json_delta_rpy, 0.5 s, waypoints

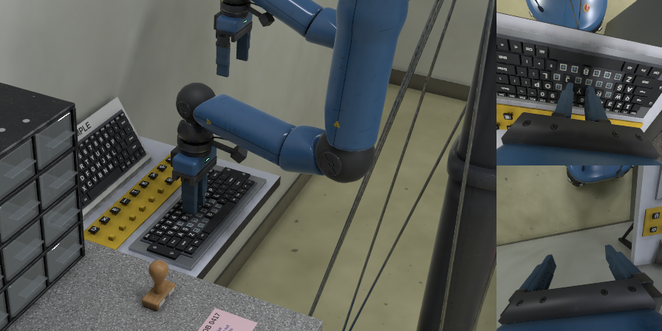R 511 -260 146, 0 0 -100, 0 100 0, 94. L 395 147 28, 0 0 -100, 0 100 0, 25. Base. Camera -233 1360 952, 33 -79 -52, -91 -42 5

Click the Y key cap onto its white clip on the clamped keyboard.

{"right": {"position": {"x": 0.0, "y": 0.1, "z": 0.0}}, "left": {"position": {"x": 0.3, "y": -3.3, "z": 4.7}}, "base": {"forward": -0.1, "left": 0.0, "turn_left": 0.0}}
